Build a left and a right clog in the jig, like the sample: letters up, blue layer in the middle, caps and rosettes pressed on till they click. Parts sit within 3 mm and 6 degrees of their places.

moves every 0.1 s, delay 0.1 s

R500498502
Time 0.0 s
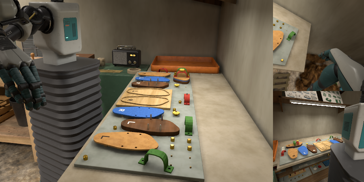C519 R435542371500600500585500447096t515488623i521606624m504606625r487607622l472604602e367532435

hold
Ri501500500r500489501l500498501
Ri502500500m501500500r500458494l502476507
Ri502500500m502500500r502437467l506446496
Rm502500500r503449447l507439468
Rr502476456l505461455
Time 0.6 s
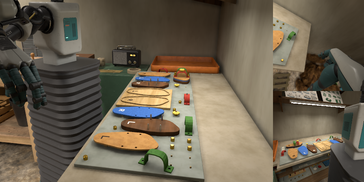C519 R435542371500600500585500447096t515488623i523605624m505606625r488563614l474577609e367532435

Rr501496479l501489465
Rl500501483
Rr500500498
Rr500501496l501500497 B499500503
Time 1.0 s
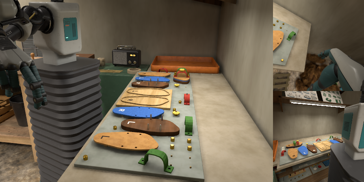C519 R435542371500600500585500447096t515488623i523606624m506606625r490539570l478539563e367532435

B498501510
Rr500500498 B496502520
Rr500500499 B494503530
B491503540
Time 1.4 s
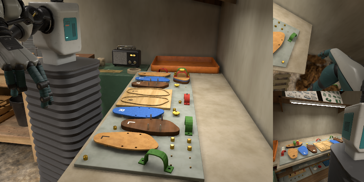C519 R440543373500600500587500450096t515488623i523606624m506606625r490540567l479539560e370532435

B489504550
B487504558
B486505564
B485505571
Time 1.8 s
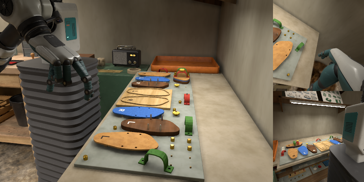C519 R465542386500600500593500464096t515488623i523606624m506606625r490540566l479539560e388532436

B484506576
B483506579
R499498501 B482506582
B481506583
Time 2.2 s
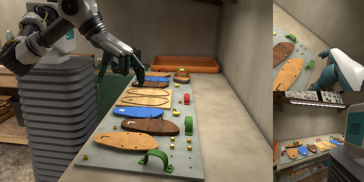C519 R492543405500600500599500483096t515488623i523606624m506606625r490540566l479539560e405532439

B482506583
B482505581
B483505578
B484505574
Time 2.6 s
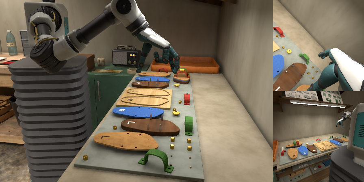C519 R520542437500600500600500508096t515488623i523606624m506606625r490540566l479539560e427532449

B485505570
B486505564
B488505556
B490504547
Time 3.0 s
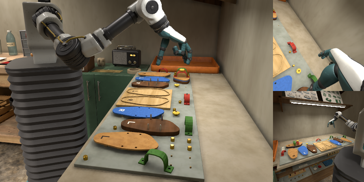C519 R536543468500600500596500528096t515488623i523606624m506606625r490540566l479539560e443532461

B492503539
B494502529
B496501518
B498501508
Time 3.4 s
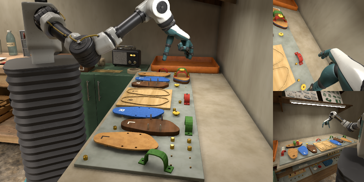C519 R543542488500600500592500539096t515488623i523606624m506606625r490540566l479539560e452532469

hold
hold
hold
hold
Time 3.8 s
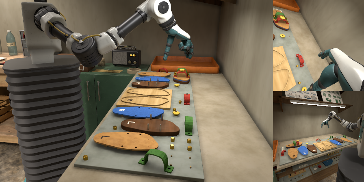C519 R544542490500600500592500540096t515488623i523606624m506606625r490540566l479539560e452532470

R496502508500497500500
R492508518500494500500
R488515531500489500500
R485520539500486500500
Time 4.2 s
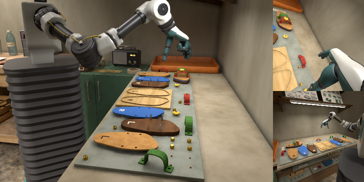C519 R542545494500600500589500545096t515488623i523606624m506606625r490540566l479539560e452533470

R482523546500483500500
R482524548500483499500
R481525549501482499500
R482525548501483500500
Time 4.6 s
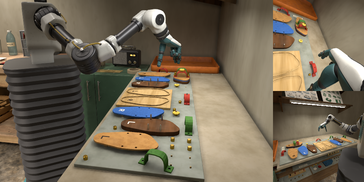C519 R536554512501600500577500563096t515488623i523606624m506606625r490540566l479539560e450540473

R482525547500483500500
R482525548500482500500
R482525548500482500500
R482524548501482500500
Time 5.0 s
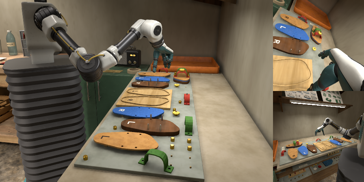C519 R529566533500600500558499582096t515488623i523606624m506606625r490540566l479539560e451555488

R482524548500483500500
R481525548500483500500
R482525548500483500500
R482526547500483500500
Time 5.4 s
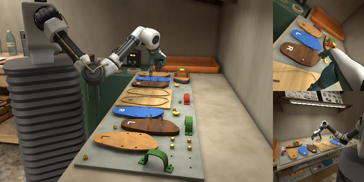C519 R524575549500600501540499592096t515488623i523606624m506606625r490540566l479539560e451564501

R483526545501483500500
R484525540500485500500
R487520532500488500500
R490514523500492500500
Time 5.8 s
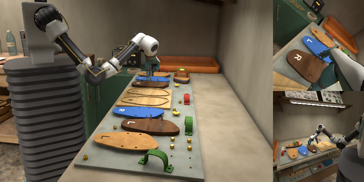C519 R518586566500600501519499598096t515488623i523606624m506606625r490540566l479539560e448571520

R495507512
hold
hold
hold
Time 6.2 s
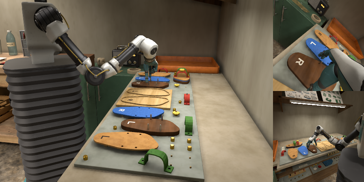C519 R517589571500600501514499599096t515488623i523606624m506606625r490540566l479539560e447572527

hold
hold
R498496501
hold
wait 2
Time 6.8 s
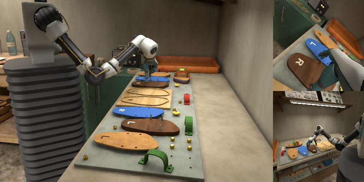C519 R517589571500600501514499599096t515488623i523606624m506606625r490540566l479539560e447572527

R494502502500501499500
R490507502500503499500
R488513503500504500500
R490516502500503500500
R493516502500502500500
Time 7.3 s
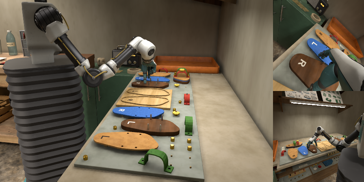C519 R514591571500600501517499598096t515488623i523606624m506606625r490540566l479539560e443575527

R496513501
R498508501
hold
hold
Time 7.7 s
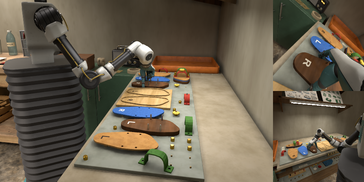C519 R513597572500600501519499598096t515488623i523606624m506606625r490540566l479539560e440577527

R499498500
hold
Rt500505501i500492501m500495500
hold
Ri501493501m500495500
Rt500507500i501495500m500495500
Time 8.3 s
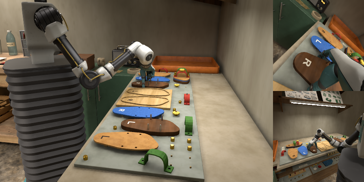C519 R513597572500600501519499598094t515492624i523599625m506603625r490540566l479539560e440577527

Ri500495500m500495500
Rt500502501i500501500m500499500
Rt500513503i499496501m500494501r500500498l500500499
Rt500525503i499489502m500489501r500500497l500500497
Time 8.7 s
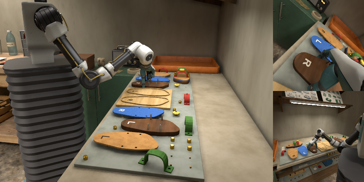C519 R513597572500600501519499598090t515494624i524596625m506601625r490540566l479539560e440577527

Rt501533501i499485501m500484500r500500497l501500497
Ri499485501r500500497
R499495501i499485501r500500497l501501497
R499487501t500529500m500483499r500500497
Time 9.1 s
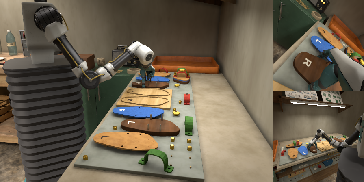C519 R513597572500600501519499598086t515497625i524596626m506601625r490540563l479539557e440577527

R499480501r500500497l500500498
R499477500r500500497l500500498
R498481500
Rm500484500r500501498l500501498
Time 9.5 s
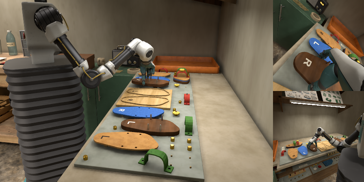C519 R513591572500600501519499598086t515497625i524596626m506600625r490540559l479540554e442576527

R499495501
hold
Rr499501499l500501499
hold
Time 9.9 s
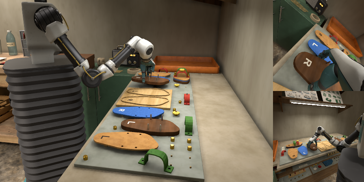C519 R513590572500600501519499598086t515497625i524596626m506600625r490541558l479541552e442575527

B497495495
Rr500501499 B492487488
B486479479
B481472472
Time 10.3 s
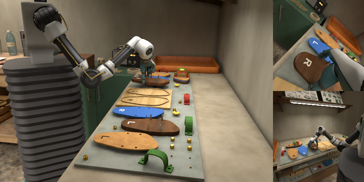C519 R512590566500600501521499598086t515497625i524596626m506600625r490542557l478542551e441575523

B478467467
B477465465
B478467467
B480471471
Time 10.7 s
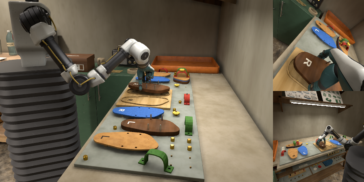C519 R508590535500600501531499595086t515497625i524596626m506600625r490542556l478542551e434575502

B485478477
B490486485
hold
hold
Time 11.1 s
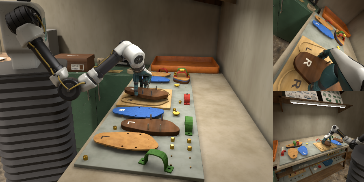C519 R504589517500600502536498593086t515497625i524596626m506600625r490542556l478542551e427575487

hold
hold
hold
hold
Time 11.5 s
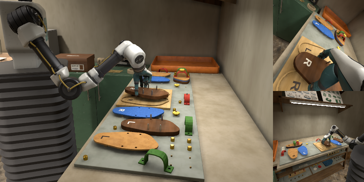C519 R505590519500600501536499593086t515497625i524596626m506600625r490542556l478542551e427575487

hold
hold
hold
R496499495500497499500
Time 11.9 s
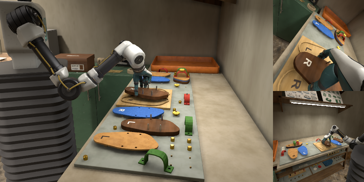C519 R504590518500600501536499593086t515497625i524596626m506600625r490542556l478542551e427575487

R493500488499495498500
R489501479499492497500
R487501476499490496500
R488501478499490496500
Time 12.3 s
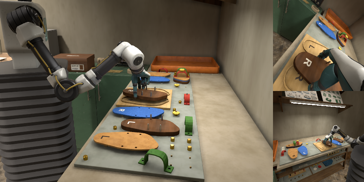C519 R502590513503600500529499596086t515497625i524596626m506600625r490542556l478542551e426575481

R491501484500492497500
R495499492
hold
R499498501
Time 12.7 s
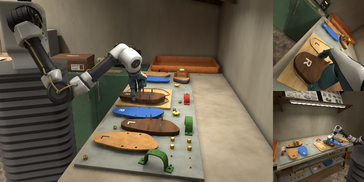C519 R499591507506600501520498598086t515497625i524596626m506600625r490542556l478542551e423574470

hold
hold
R499501500
R499504500
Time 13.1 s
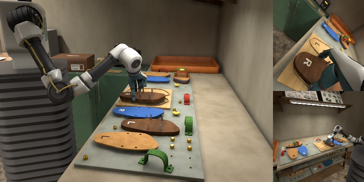C519 R499591507506600501520498598086t515497625i524596626m506600625r490542556l478542551e423574470

R499506500499499499500
R499505501
R499504501
hold
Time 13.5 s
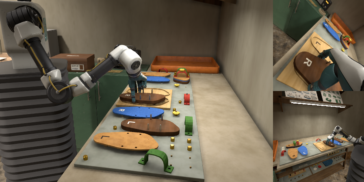C519 R499593507507600500519499598087t515497625i524596626m506600625r490542556l478542551e422575471

hold
R499498501
R499492501
R499492501
hold
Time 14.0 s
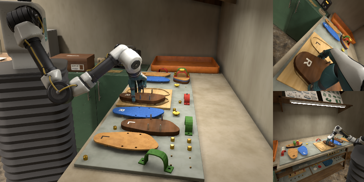C519 R499592507507600500519499598086t515497625i524596626m506600625r490542556l478542551e422575471

Ri500485501m499484500r500501499
hold
hold
R499501500500500499500
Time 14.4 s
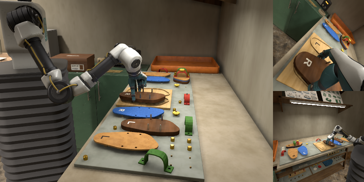C519 R499591507507600500519499598086t515497625i524595626m506600625r490543556l478542551e423574471

R499504500500500498500
R499506501
R499505501
hold
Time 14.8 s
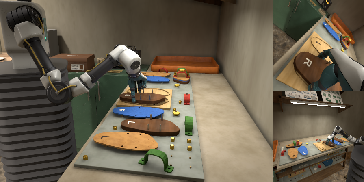C519 R499593507508600500519498598086t515496625i524595626m506600626r490543556l478542551e422575471

hold
R499497501
R499492501
R499492501
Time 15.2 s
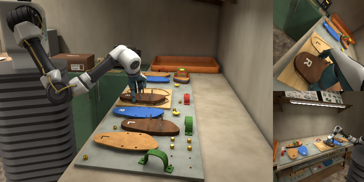C519 R499593507508600500519499598086t515496625i524595626m506600626r490543556l478542551e422575471

hold
hold
hold
hold
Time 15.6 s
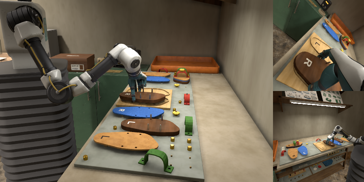C519 R499591507508600500519498598086t515496625i524595626m506600626r490543556l478542551e422575470

R505497500501500499500
R509497499
R508497499
R503498500500500499500
hold
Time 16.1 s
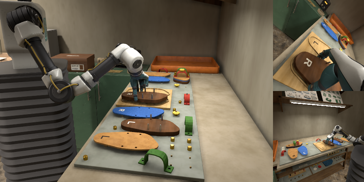C519 R502591507508600501519497598086t515496625i524595626m506600626r490543556l478542551e424574470

hold
hold
R499501500
R498505501499501499500
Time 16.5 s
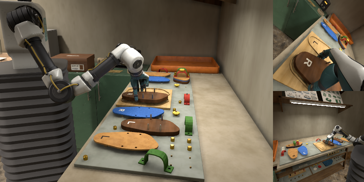C519 R502591507509600501519497598086t515496625i524595626m506600626r490543556l478542551e424574470

R498507501
R498506501
hold
Rt502529501
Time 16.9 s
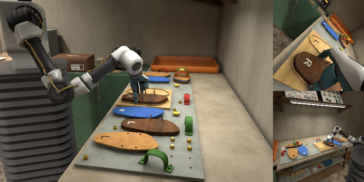C519 R502594507510600500520498598086t515496625i524595626m506600626r490543556l478542551e422575471

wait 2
R499500501t501515502i499493501m500492500
R499501501t499500500i500500501m500500501
R499500501t500498500i500502500m500502500
Rt500496500i500504500m500504500
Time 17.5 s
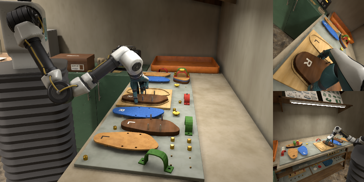C519 R502594507510600500520498598089t515495624i524596626m506601626r490543556l478542551e422575471

R499499500t500494498i500507499m500505499r500499502l500499502
R499497500t501494499i500507499r500498506l500499504
R499491501t501495498i500507498r500499505l500499503
R499485501t500498500i500503499r500499503l501499505
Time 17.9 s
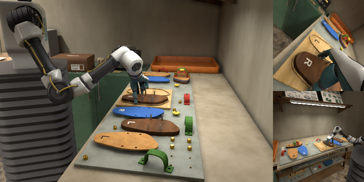C519 R502594506510600500520498598096t515488623i524604625m506606625r490541560l478540554e422575471

R499477501r500500502
R499473501r500500502l501499504
R499475501r500500502l500500502
R499481501r500500502
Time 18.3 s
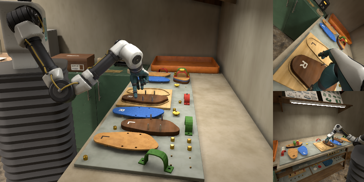C519 R502585507510599500520498598096t515487623i524605624m506606625r490541563l479539559e426572470

R499489501r500500502l500500501
Rr500500502
hold
hold
hold
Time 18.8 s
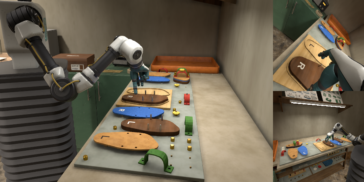C519 R502583507510600500520498598096t515487623i524605624m506606625r490541565l479539560e427571469

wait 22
R498498499
R498499493500500501500
R497501484
R495504472500500502500
R493506462500499503500
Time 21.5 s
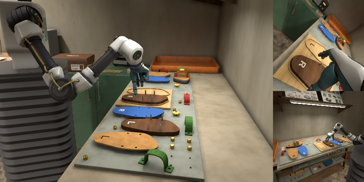C519 R502583504509600500520498598096t515487623i524605624m506606625r490541565l479539560e426570466

R492507455501499504500
R492507454501500504500
R493507455500500504500
R493506459500500503500
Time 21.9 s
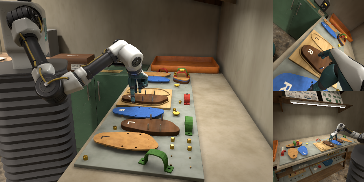C519 R499586488504600501519498598096t515487623i524605624m506606625r490541565l479539560e421562447

R495505468500500503500
R496503478
R498501489
hold
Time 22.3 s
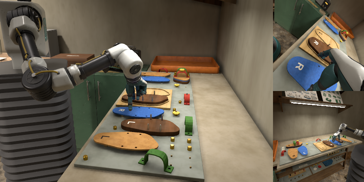C519 R496589474501600502519498598096t515487623i524605624m506606625r490541565l479539560e417554436

hold
hold
R499499501
R499506502
R499514502
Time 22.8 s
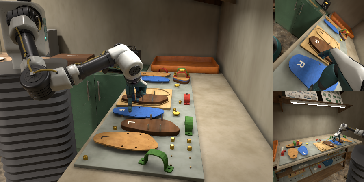C519 R496589473500600501519499598096t515487623i524605624m506606625r490541565l479539560e417553435

R499518502
R500517501
R500510501
R499504501
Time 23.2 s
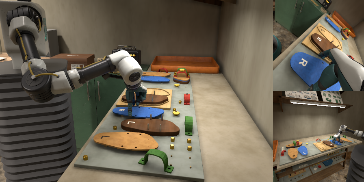C519 R496596473500600501519498598096t515487623i524605624m506606625r490541565l479539560e416557439

hold
hold
hold
Rt500510502i500494501m500494500
